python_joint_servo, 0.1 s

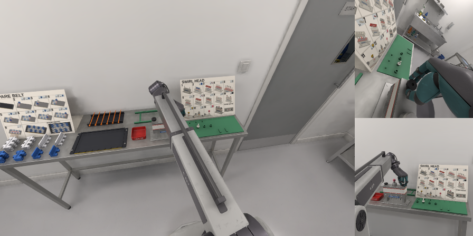R joints -10 95 216 -34 -112 112, 709 8 161, 0 0 -100, -35 -94 0, 24, tips 15 26 122, 24 65 123, 6 66 123, -8 31 78, -18 33 70. Torso joints 680. Base. Head -12 43. Camera 35 154 786, 72 -15 -68, -21 -98 0
arm.servo_j([-0.170, 1.657, 0.216, -0.598, -1.947, 1.956])
arm.gripper.move(0.024)
arm.move_thumb(0.015, 0.026, 0.122)
arm.move_index(0.024, 0.065, 0.123)
arm.move_middle(0.006, 0.066, 0.123)
arm.move_ring(-0.008, 0.031, 0.078)
arm.move_little(-0.018, 0.033, 0.070)
torso.move(0.680)
base.move(0.000, 0.000, 0.000)
head.move(-0.210, 0.750)

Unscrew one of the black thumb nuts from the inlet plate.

arm.servo_j([-0.172, 1.658, 0.213, -0.605, -1.933, 1.934])
arm.gripper.move(0.007)
arm.move_thumb(0.017, 0.049, 0.114)
arm.move_index(0.022, 0.054, 0.120)
arm.move_middle(0.006, 0.056, 0.119)
arm.move_ring(-0.009, 0.030, 0.074)
arm.move_little(-0.016, 0.032, 0.066)
